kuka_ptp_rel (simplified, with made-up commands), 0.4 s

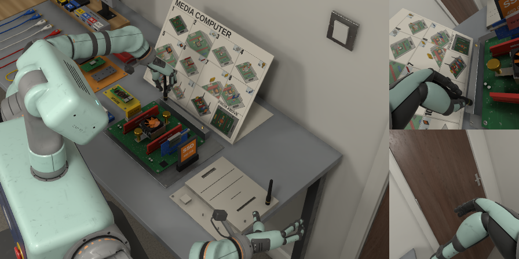R joints 1 14 -12 144 11 -72 111, 438 -176 258, 72 60 -34, 67 -73 12, 81, tips 13 -10 103, 18 89 104, 3 90 105. L joints 28 74 -32 71 120 -57 -30, 493 501 83, -2 1 -100, -86 51 2, 7, tips 14 -31 104, 19 -51 106, 3 -49 105. Torso joints 290. Base. Camera -85 -733 1306, 34 61 -72, 88 -48 1

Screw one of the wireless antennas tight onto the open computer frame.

R: PTP_REL {A1 -0.07, A2 -0.05, A3 -0.11, A4 0.09, A5 -0.14, A6 -0.01, A7 -0.01}
L: PTP_REL {A1 -0.86, A2 5.00, A3 -6.51, A4 16.90, A5 -47.57, A6 5.87, A7 77.66}
L: GRIP(14.8)
L: SET_thumb({thumb_x -1.2, thumb_y 2.3, thumb_z 0.0})
L: SET_index({index_x -2.1, index_y -2.6, index_z -1.1})
L: SET_middle({middle_x 1.0, middle_y -2.0, middle_z -0.1})
